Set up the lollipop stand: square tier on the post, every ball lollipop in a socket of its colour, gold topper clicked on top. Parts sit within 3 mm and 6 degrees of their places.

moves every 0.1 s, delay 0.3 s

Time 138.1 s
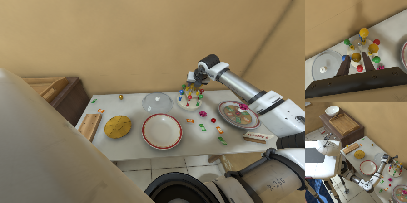C543 R566592383509584554598502480036e594559269 E534544

R475489481500492500500
R463494479500488499500
R453498476499485499500
R446501475499483500500
R444504475499483500500
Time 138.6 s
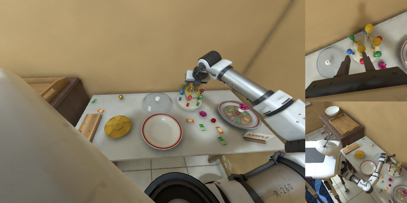C543 R558587376505583555599502488036e595557266 E534544

R444505476500482500500
R444506476499482500500
R444506476499482500500
R444506476499482500500
R444505476500482500500
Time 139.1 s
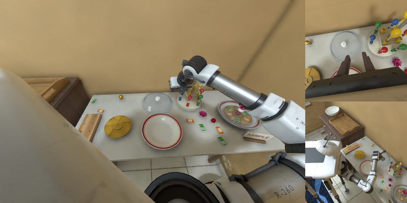C543 R531588364490584554599501517036e595557266 E534544

R444505476500482500500
R444505475499482499500e489502528
R444505475499482499500e486501531
R444506475499482500500
R445506475500482500500
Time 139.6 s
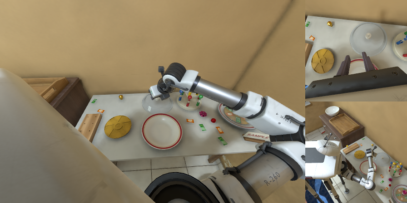C543 R503591353475584548589500546036e592557274 E534544

R445505475500482500500
R445505475499482500500
R445505475499482500500
R445505475500482500500
R446505474500482499500
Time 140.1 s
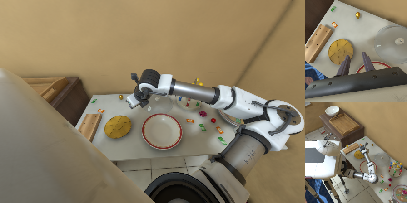C543 R475593340463585537570499571036e583556290 E534544

R446506474499482499500
R445506474499482500500
R445505475500482500500
R446505475500482500500
R447505475500482500500
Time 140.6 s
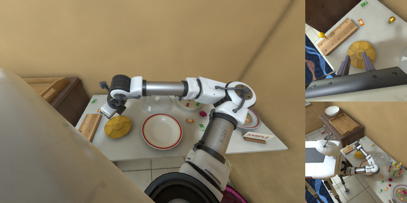C543 R447596328455586523544499590036e566554309 E534544

R449505475499483500500
R452504476500485500500
R462503481500488500500e459507514
R473503487500491500500e471506509
R487501494
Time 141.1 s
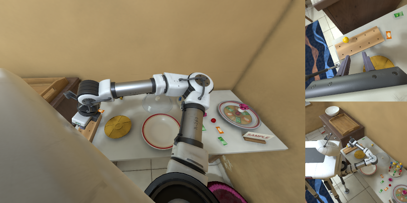C543 R420599316450586508515500599036e541553323 E534544

hold
R500500500500500500500
hold
hold
hold
R496506501
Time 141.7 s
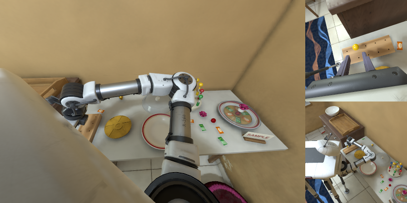C543 R410600311450587503505500600036e528555328 E534544

R491513501
R485522501
R481526500
R482526499
R484522498
R489516498
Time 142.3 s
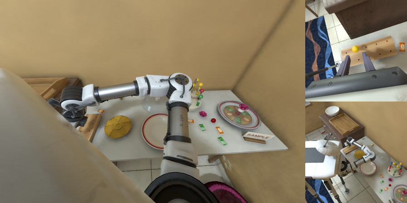C543 R406606311450587502505500600036e522558329 E534544

R492511498
R495506499
hold
R500500500
R501500500500500500484
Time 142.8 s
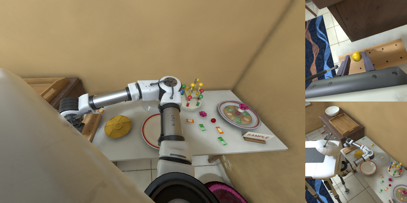C543 R400615311450587503505500600036e516561330 E534544

R500500500
hold
hold
hold
hold
R500489500
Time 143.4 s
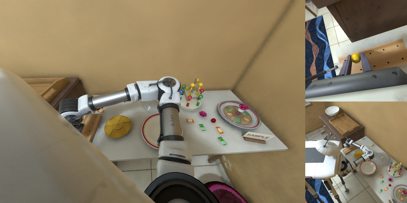C543 R400615311450587503505500600026e516561330 E534544

R500478500
R501471501
R504471502499501500500
R515474508499503500500
R527479515500505500500
R540485522500506500500
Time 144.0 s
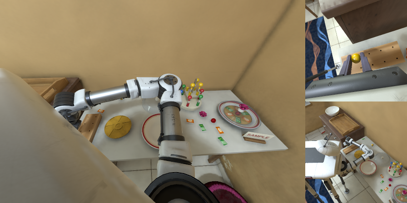C543 R400607311450587503505500600026e517558330 E534544

R547489526499506500500
R551491528499506499500
R551493528499506499500
R551494528499505499500
R552494528499505500500e546513480
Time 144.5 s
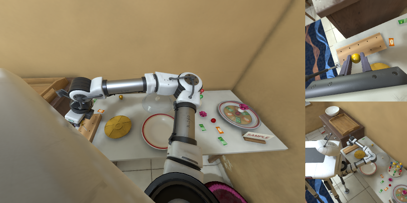C543 R417598320450586506514501599026e533555326 E534544

R552494528499506499500
R551494528500506499500
R551494529500506499500
R552494528499506500500
R552494528499506500500
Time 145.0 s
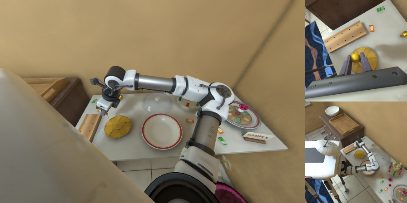C543 R443595334452587510524502597026e557559316 E534544

R551493528499506499500
R551493528500506499500
R552494528500506499500
R552494528500506499500
R551494528499506499500e514506483
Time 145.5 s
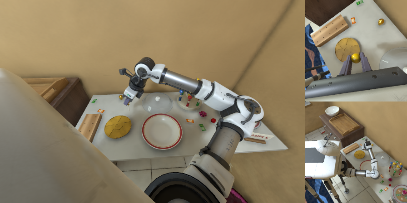C543 R470591347453587514533503594026e574563303 E534544

R551494528499506499500e512506485
R552494529499506500500
R552493529500506500500
R552494528500506499500
R551494528500506499500
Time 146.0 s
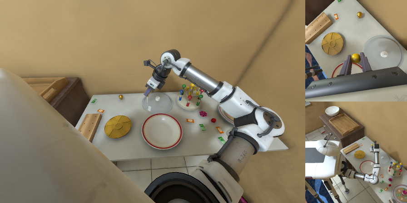C543 R496588361456588518543504590026e583566293 E534544

R551493528499506499500
R552493528499506499500
R552494528500506499500
R552494528500506499500
R551494528500506499500
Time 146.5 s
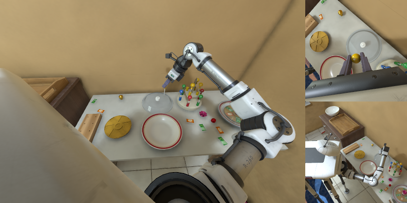C543 R522585375458588521552505585026e586566289 E534544

R551494528500506499500
R551496528500507499500
R547499526500507500500
R541503523500506499500
R528508516500504499500
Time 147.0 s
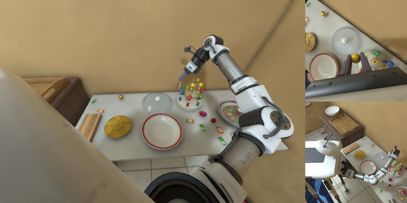C543 R549582389461589524560505580026e584563291 E534544

R515511509500503499500
R504509503
R501504501
hold
hold
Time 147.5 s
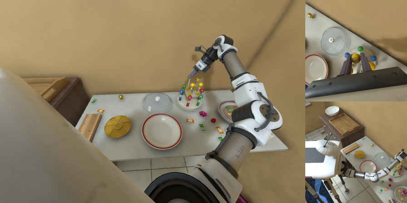C543 R564585397463589527567505574026e581563296 E534544

hold
R500500499
R500500497501500501500
R500502496
R500504498
R500505499
R500505500
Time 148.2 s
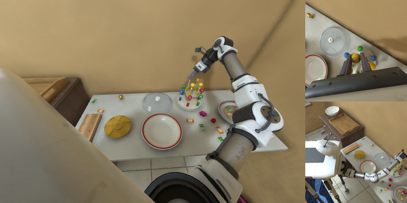C543 R564586396463589528566505575026e582563295 E534544

R500505500
R500506500
R500506500
R500506500
R499505500
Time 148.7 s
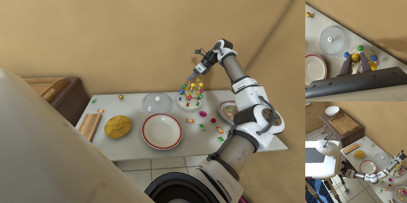C543 R564588396463589528567505575026e583565294 E534544

R499506499
R500506499
R500506500
R500504500
hold
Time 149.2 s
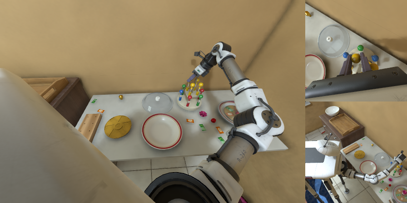C543 R564591396463589528567505574026e583566294 E534544

hold
hold
R500500500500500500510
hold
hold
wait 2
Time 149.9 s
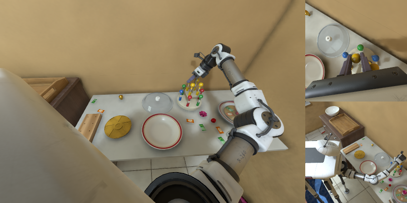C543 R564592395463589528567505575026e583567293 E534544

hold
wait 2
R499492500500500500507
R497484500
R491480499501501501500
R483484499501502501500
